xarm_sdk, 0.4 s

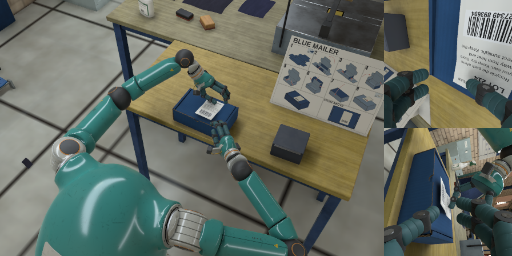R 519 -94 910, 62 77 -15, 25 -1 97, 21, tips 0 -20 146, 12 18 146, -12 19 146. L 666 -37 906, 16 -60 -78, -3 79 -61, 49, tips 0 32 145, 12 -33 146, -12 -33 147. Base. Camera -284 -489 1976, 55 34 -77, 51 -86 -1
right.set_servo_cartesian([518.8, -94.4, 910.3, 98.8, -11.4, 139.7])
right.set_gripper_position(143)
right.move_thumb(0.0, -19.7, 145.7)
right.move_index(11.5, 18.4, 146.3)
right.move_middle(-11.5, 18.7, 146.1)
left.set_servo_cartesian([666.1, -37.3, 905.9, -141.8, 6.0, -173.0])
left.set_gripper_position(327)
left.move_thumb(0.0, 32.5, 144.7)
left.move_index(11.5, -33.0, 146.2)
left.move_middle(-11.5, -33.3, 146.6)
base.move(0.0, 0.0, 0.0)

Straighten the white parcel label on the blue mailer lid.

right.set_servo_cartesian([520.2, -94.5, 909.2, 98.9, -11.5, 139.7])
right.set_gripper_position(146)
right.move_thumb(0.0, -20.1, 145.7)
right.move_index(11.5, 18.2, 146.2)
right.move_middle(-11.5, 18.3, 146.1)
left.set_servo_cartesian([665.8, -31.8, 911.2, -148.7, 6.7, -180.6])
left.set_gripper_position(428)
left.move_thumb(0.0, 46.8, 146.6)
left.move_index(11.5, -33.2, 146.2)
left.move_middle(-11.5, -33.4, 146.5)
